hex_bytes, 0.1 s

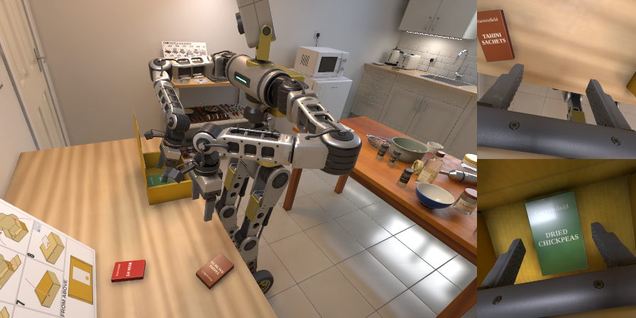R -235 566 775, -31 94 -14, -41 0 91, 84. L -56 482 518, -6 100 -1, -49 -2 87, 80. Base. Camera 1466, 5 53 85, 100 -10 0

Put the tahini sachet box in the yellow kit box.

83A8037578008008003BF80B6C68327E46F4725455800800800
